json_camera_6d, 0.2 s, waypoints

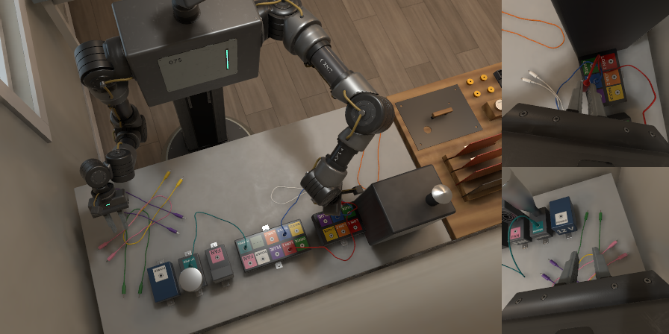R -419 191 1329, 19 83 52, -95 29 -12, 26. L 293 119 1386, 38 25 89, -11 97 -22, 11. Base. Camera 1489, 2 -33 -94
{"right": {"position": [-0.419, 0.191, 1.329], "rotation": [0.251, 0.472, -0.845, -0.950, 0.290, -0.120], "gripper": 0.026}, "left": {"position": [0.293, 0.119, 1.386], "rotation": [0.916, 0.016, -0.400, -0.113, 0.969, -0.219], "gripper": 0.011}, "base": [0.000, 0.000, 0.000]}

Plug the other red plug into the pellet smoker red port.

{"right": {"position": [-0.418, 0.191, 1.329], "rotation": [0.252, 0.472, -0.845, -0.949, 0.290, -0.121], "gripper": 0.026}, "left": {"position": [0.345, 0.165, 1.375], "rotation": [0.703, -0.115, -0.702, -0.144, 0.944, -0.298], "gripper": 0.000}, "base": [0.000, 0.000, 0.000]}
